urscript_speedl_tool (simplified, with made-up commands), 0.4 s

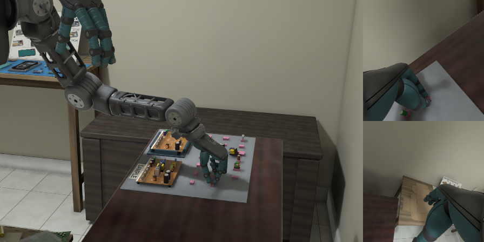R -159 175 814, 0 100 0, 78 0 -62, 96, tips 15 -12 123, 21 106 124, 4 106 125, -13 107 122. L 108 664 1335, 0 100 0, -98 0 20, 0, tips 15 -37 125, 17 -55 126, 6 -43 74, -10 -40 66. Base. Camera 682, 1 34 94, 100 -2 0

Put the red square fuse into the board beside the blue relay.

right: speedl(in_tool([0.000, 0.000, 0.000, 0.00, 0.00, 0.00]), a=5)
right: rq_move(0)
right: set_thumb([0.000, 0.000, 0.000])
right: set_index([0.000, 0.000, 0.000])
right: set_middle([0.000, 0.000, 0.000])
right: set_ring([0.000, 0.000, 0.000])
left: speedl(in_tool([-0.001, 0.001, -0.023, 0.00, 0.00, 0.00]), a=5)
left: rq_move(255)
left: set_thumb([0.002, -0.016, -0.008])
left: set_index([0.003, 0.016, -0.004])
left: set_middle([0.000, 0.001, -0.011])
left: set_ring([0.000, 0.000, -0.012])
set_base([0.000, 0.000, 0.000])
